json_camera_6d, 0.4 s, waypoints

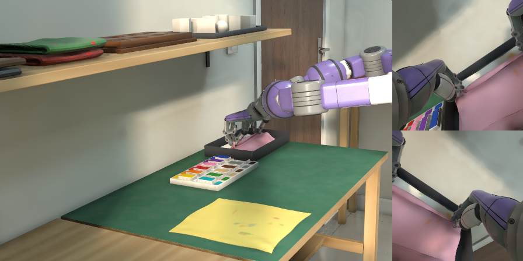R 223 -5 2134, -20 91 37, -83 -36 43, 0, tips 13 37 125, 23 48 125, 6 53 127, -10 44 55. L 125 37 1974, -20 91 36, 83 36 -43, 0, tips 16 -38 124, 24 -49 125, 6 -47 124, -11 -43 55. Base. Camera 544, -3 -97 -23
{"right": {"position": [0.223, -0.005, 2.134], "rotation": [-0.526, 0.215, -0.823, -0.827, -0.357, 0.434], "gripper": 0.000, "thumb": [0.013, 0.037, 0.125], "index": [0.023, 0.048, 0.125], "middle": [0.006, 0.053, 0.127], "ring": [-0.010, 0.044, 0.055]}, "left": {"position": [0.125, 0.037, 1.974], "rotation": [0.524, -0.213, 0.825, 0.827, 0.359, -0.433], "gripper": 0.000, "thumb": [0.016, -0.038, 0.124], "index": [0.024, -0.049, 0.125], "middle": [0.006, -0.047, 0.124], "ring": [-0.011, -0.043, 0.055]}, "base": [0.000, 0.000, 0.000]}

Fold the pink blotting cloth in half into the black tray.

{"right": {"position": [0.219, -0.004, 2.137], "rotation": [-0.526, 0.215, -0.823, -0.826, -0.359, 0.434], "gripper": 0.000, "thumb": [0.015, 0.041, 0.124], "index": [0.024, 0.053, 0.125], "middle": [0.007, 0.053, 0.126], "ring": [-0.010, 0.042, 0.064]}, "left": {"position": [0.122, 0.038, 1.977], "rotation": [0.524, -0.213, 0.825, 0.827, 0.361, -0.432], "gripper": 0.004, "thumb": [0.015, -0.039, 0.125], "index": [0.024, -0.056, 0.125], "middle": [0.007, -0.054, 0.125], "ring": [-0.010, -0.042, 0.064]}, "base": [0.000, 0.000, 0.000]}
